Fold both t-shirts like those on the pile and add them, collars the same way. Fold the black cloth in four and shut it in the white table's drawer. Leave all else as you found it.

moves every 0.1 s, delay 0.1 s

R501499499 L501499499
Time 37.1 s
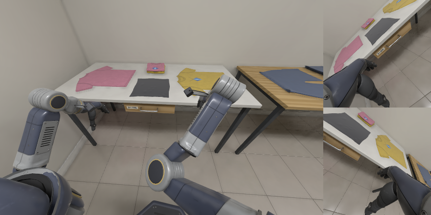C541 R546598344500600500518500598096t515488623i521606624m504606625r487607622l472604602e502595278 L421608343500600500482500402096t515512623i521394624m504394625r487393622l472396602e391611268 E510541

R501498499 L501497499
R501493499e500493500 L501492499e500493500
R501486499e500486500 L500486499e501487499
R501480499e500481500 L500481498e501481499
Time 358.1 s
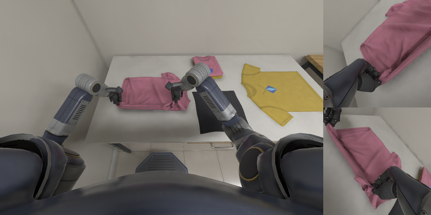C560 R518632335502596474461525589000t514539625i522551626m504550625r487547622l472549609e580617284 L434642334498597475489475404000t514459624i522449626m504450625r488453622l472451610e392610258 E500560

hold
hold
hold
hold
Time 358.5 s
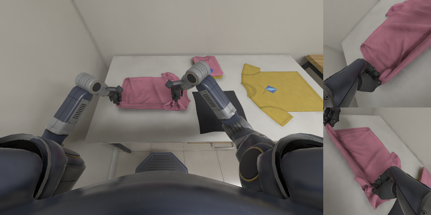C560 R518632335501596474461525589000t514539625i522551626m504550625r487547622l472549609e580617285 L434641334498597475489475404000t514459624i522449626m504450625r488453622l472451610e392610259 E500560

L501500500
R501501500
L501500499
R501500499
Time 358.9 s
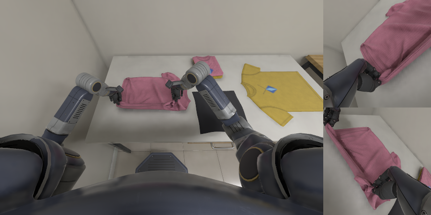C560 R518632335501596474461525589000t514539625i522551626m504550625r487547622l472549609e580617285 L434641334498597475489475404000t514459624i522449626m504450625r488453622l472451610e392610259 E500560

hold
hold
R501497510497502499500 L500497504498499500500
R502495520495503499500 L500495508496498500500
R502498525495503499500 L501497510495498500500
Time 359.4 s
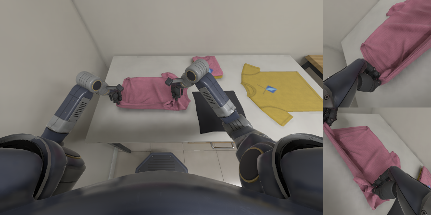C560 R518632339502596471463528589000t514539625i522551626m504550625r487547622l472549609e580616287 L434641336498596473490473404000t514459624i522449626m504450625r488453622l472451610e392609261 E500560

R502503524495503499500 L501500510495498500500
R502506522495503500500 L501502509495498501500
R502509521495503500500e496488513 L500504507495498501500
R502512520495503499500 L501505507495498501500
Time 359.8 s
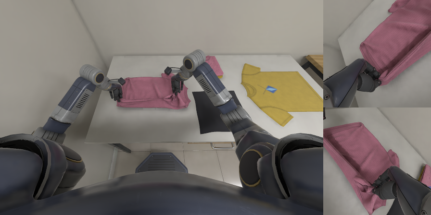C560 R519633349501593463467536587000t514539625i522551626m504550625r487547622l472549609e577610294 L434641340499594465493465406000t514458624i522449626m504450625r488453622l472451610e393606268 E500560

R502514519495504499500 L501506507495498500500
R502516516495504500500 L501508506495498500500
R502518514495503499500 L500509505495498501500
R502519512495503499500 L500509504495498501500
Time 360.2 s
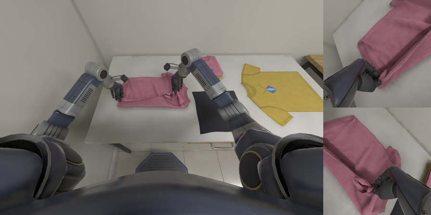C560 R519640357500589454472544585000t514539625i522551626m504550625r487547622l472549609e574606299 L434645343500591458496458409000t514458624i522449626m504450625r488453622l472451610e394605274 E500560

R501518508496503500500 L500509503496498501500
R501511504498502500500 L501506501
L501501500499500500500
hold
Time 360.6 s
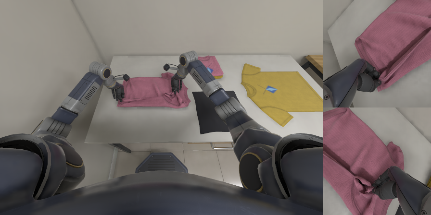C560 R519647360499586449475549584000t514539625i522551626m504550625r487547622l472549609e571605301 L434648344500588453499453412000t514458624i522449626m504450625r488453622l472451610e396604277 E500560

hold
hold
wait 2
R501500504500501500500 L500501502499500500500
R501500508499501499500 L499502505498500500500
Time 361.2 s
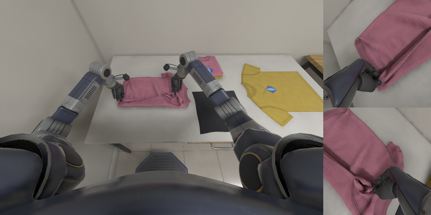C560 R519646360499586450476549584000t514539625i522551626m504550625r487547622l472549609e571605301 L434648344500588453499453412000t514458624i522449626m504450625r488453622l472451610e396604277 E500560

R501501510499501499500 L499501506498500500500
R501501510499502499500 L500501506498500501500
R502501510 L499501506498500501500
R501500509500501499500 L499501506
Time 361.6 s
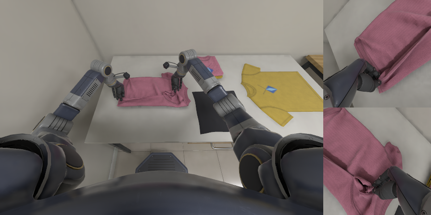C560 R520647364499586448478550584000t514539625i522551626m504550625r487547622l472549609e568602304 L434649346500586450499450414000t514458624i522449626m504450625r488453622l472451610e397603281 E500560

R502501509499502499500 L499502505499500500500
R501500509 L500502505498500500500
R501500505
L500499500
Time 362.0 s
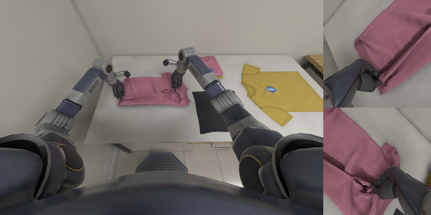C560 R520648369499585447480552583000t514539625i522551626m504550625r487547622l472549609e565599307 L433650349499585447499447415000t514458624i522449626m504450625r488453622l472451610e399601284 E500560

hold
hold
hold
hold
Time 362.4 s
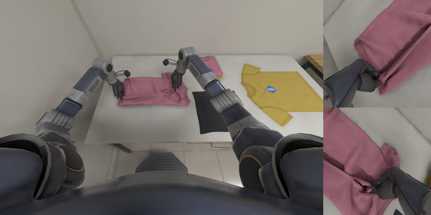C560 R520648369499585447480552583000t514539625i522551626m504550625r487547622l472549609e565599307 L433650350499585447499447415000t514458624i522449626m504450625r488453622l472451610e399601284 E500560

R501499500501500500500t505534483i497482491m501492495r500502500l500502500 L500499500501501500500t505470484i497517492m500508495r500498500l500499500
R501498500502500500500t503516493i499496498m500503499r499511501l499507500 L500498500502501500500t503488494i498503498m500497499r499490501l499493500
R501497499503500500500t501494499i499512500m500511500r499519500l499518501 L500497499503500500500t501509500i499488501m500489500r500485500l499482500
R501497499503500500500t501484500i499516499m500514500r500519500l500519500 L500497499503500500500t501517501i499484500m501485500r500484500l500480500
R501497499503500500500t501480501i498515499m500515500r501512499l501513500 L501497499503500500500t502521502i500483500m501485500r501490499l501486500
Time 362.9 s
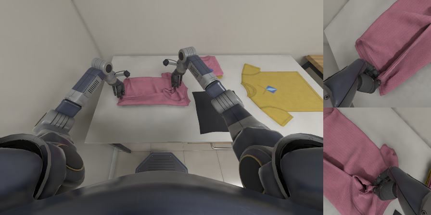C560 R520647369499587450480549585003t515540623i522557626m504557625r486561622l471561610e566599306 L433649350499587450498450413002t514460623i521442626m504443625r487441622l471439610e398601283 E500560

R501498500504500500500t500488500i499510499m500510500l501507499 L501497500503500500500t500512501i500490499m500489500r500492499
R501499504506501500500t500497500i500503500m500504500 L500498504506500500500t500504500i500497499m500495500l501498500
R501499508508500500500r500501500 L501499508508500500500r500497500
R500498510509500500500 L501499510509500500500t500499500i500501500m500501500
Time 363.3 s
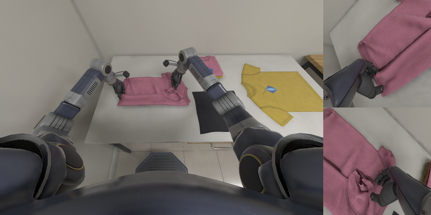C560 R520647371499590457481542589031t515524624i521570625m504569625r487569622l472571609e568601305 L433649352499590456498456410031t515476625i521430625m504430625r487431621l472429610e398602281 E500560

R500498510509500500500i500499500 L501499510509500500500
R500499510509500500500 L501499510509500500500
R501499510509500500500e504501499 L501499510509500500500e498502496
R500499510509500500500e504501499 L500499510510500500500
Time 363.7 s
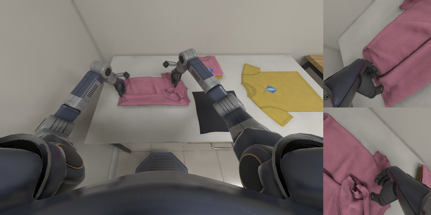C560 R520646378499596471481529594030t515525624i521569625m504569625r487569622l472572609e569602303 L433649358499596471498471404029t515475625i521431625m504431625r488431621l473429610e397604279 E500560

R500499510510500500500e502502498 L500499510510500499500
R500499510509500499500 L501500510509500499500
R501498510509500500500 L501498510509500500500
R500493510508501500500 L501492512508501500500
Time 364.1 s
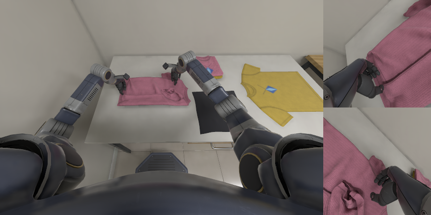C560 R520646383500598483481517597029t515525624i521569625m504569625r487569622l472572609e570603303 L433649363500598483498483402029t515475625i521431625m504431625r488431621l473429610e397606277 E500560

R500488511507502500500 L502486514507503500500
R499485511507501500500 L502484515506504500500
R499485511506501500500 L502484515506504499500
R500484511506502500500 L501483515506504499500
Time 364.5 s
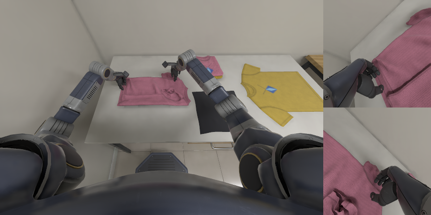C560 R520642388500600493482507598029t515525624i521569625m504569625r487569622l472572609e571603303 L434643370499600493493493400029t515475625i521431625m504431625r488431621l473429610e397605278 E500560

R499485512506502500500 L501484515506504500500
R499490514504502500500 L502488520504504500500
R500494516501503500500 L502493525502503500500
R499495518500504500500 L501496527501503500500e507484523
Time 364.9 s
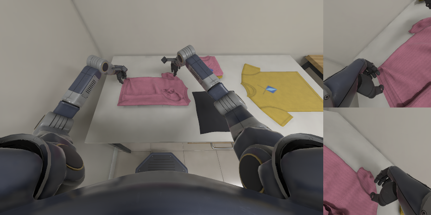C560 R519637395500600500486500599029t515525624i521569625m504569625r487569622l472572609e569600305 L434638379500600499487499401029t515475625i521431625m504431625r488431621l473429610e398602282 E500560

R499496518500504500500 L501496527500504500500
R499495517501504500500 L501495527500504500500
R499495516501504500500 L501495525501503500500
R500497509 L501496514501502500500
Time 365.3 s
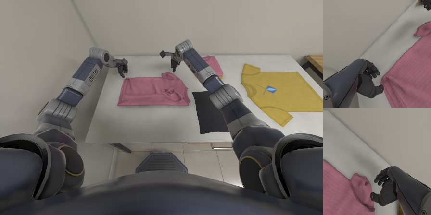C560 R518635403500600500492500600029t515525624i521569625m504569625r487569622l472572609e563594309 L434636391500600499482499402029t515475625i521431625m504431625r488431621l473429610e402596292 E500560

hold
hold
hold
hold
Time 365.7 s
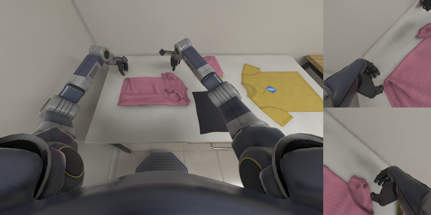C560 R518635405500600500493500600029t515525624i521569625m504569625r487569622l472572609e561592311 L434636393500600500480500402029t515475625i521431625m504431625r488431621l473429610e404594294 E500560

hold
R501507500500502500500 L500506500
R501514500500504500500 L500513500
R501516500500504500500 L501516500
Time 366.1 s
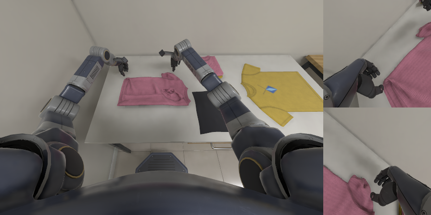C560 R519637405500600500495500600029t515525624i521569625m504569625r487569622l472572609e560593311 L434638394500600500481500402029t515475625i521431625m504431625r488431621l473429610e404594294 E500560

R500516501500504500500 L501515500
R501516500500505500500 L500514500
R501516500501505500500 L500514500
R501516500501504499500 L500515500
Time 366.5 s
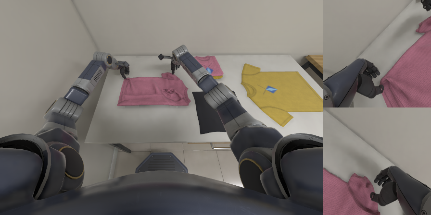C560 R519644406500600500502500600029t515525624i521569625m504569625r487569622l472572609e558594310 L434645394500600500481499402029t515475625i521431625m504431625r488431621l473429610e406597294 E500560

R501516500500504500500 L501515500
R502516500500505500500 L501515500
R501514500501504500500 L501513500
R501508499 L500507499500499500500
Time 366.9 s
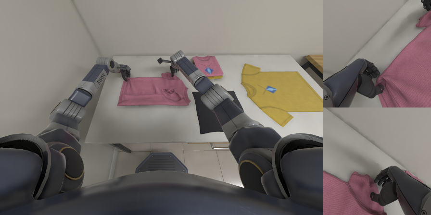C560 R519652406500600500509500600029t515525624i521569625m504569625r487569622l472572609e554595310 L434652395500600499481499402029t515475625i521431625m504431625r488431621l473429610e408599294 E500560

R501502499500501500500
L500499498501500500500
hold
hold
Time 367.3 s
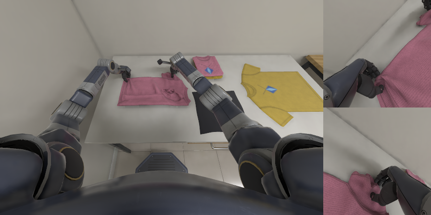C560 R519653407500600500510500599029t515525624i521569625m504569625r487569622l472572609e553595310 L434653395500600500481500402029t515475625i521431625m504431625r488431621l473429610e408600293 E500560

L501499499
hold
Le499496503
R500498497 L502498498
hold
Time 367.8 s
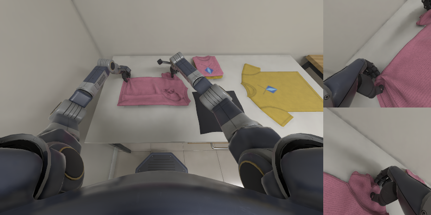C560 R519653407500600500510500599029t515525624i521569625m504569625r487569622l472572609e553595310 L434653395500600500481500402029t515475625i521431625m504431625r488431621l473429610e408600293 E500560

R501499498
hold
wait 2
R501501498 L500501499
R501502498 L500502499
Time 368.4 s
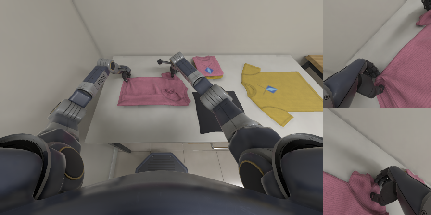C560 R519653406500600500510500599029t515525624i521569625m504569625r487569622l472572609e553595310 L434653395500600500481500402029t515475625i521431625m504431625r488431621l473429610e408600293 E500560

R501503499 L501503499
R500502499 L501503499
R500502498t499500500
R501503499
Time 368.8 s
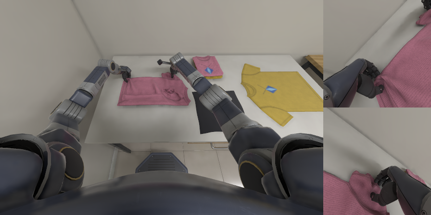C560 R519654407500600500510500599029t515525624i521569625m504569625r487569622l472572609e553595310 L434654395500600500481500402029t514475624i521431625m504431625r488431621l473429610e408600294 E500560

R501503499 L500503499
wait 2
R501503498t500505500i500496500m500495500r500495500l500495500 L500503498t501495500i500505500m500504500r500505500l500505500
R501504497 L500503497
R502504496t501505500i500495500m500495500r500495500l500495500 L500504497t501495500i500505500m500504500r500505500l500505500
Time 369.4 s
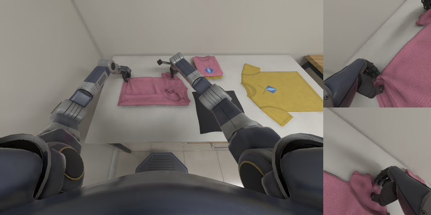C560 R519654407500600500510500599028t514525624i521568625m504568625r487568622l472571609e552595310 L434654395500600500481500402027t514475624i521432625m504432625r488432621l473430610e408600294 E500560

R502504496t501505500i500495500m500495500r500495500l500495500 L500504497t501495500i500505500m500504500r500505500l500506500
R501504496t501504500i500495500m500495500r500495500l500495500 L500503497t500495500i500505500m500504500r500505500l500506500
R501504496t500504500i500495500m500495500r500495500l501495500 L500503496t500495500i500505500m500504500r500505500l500506500
R501504496t500505500i500495500m500495500r500495500l501494500 L500503496t500494500i500505500m500504500r500505500l500506500
